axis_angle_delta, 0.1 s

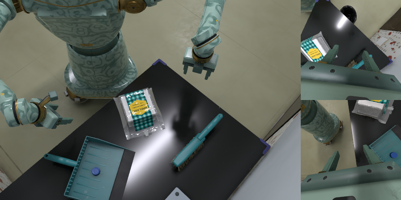R 617 -16 167, -38 34 -86, 66 75 0, 70. L 476 476 216, -7 2 -100, 30 95 -1, 70. Camera 1056 289 1097, -47 1 -88, 1 100 1

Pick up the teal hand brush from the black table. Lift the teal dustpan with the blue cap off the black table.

right position: 1.6 -0.3 -1.0; rotation: 0.41 0.40 -0.82 9.1
left position: 1.6 1.0 -1.2; rotation: 0.12 0.08 -0.99 3.5
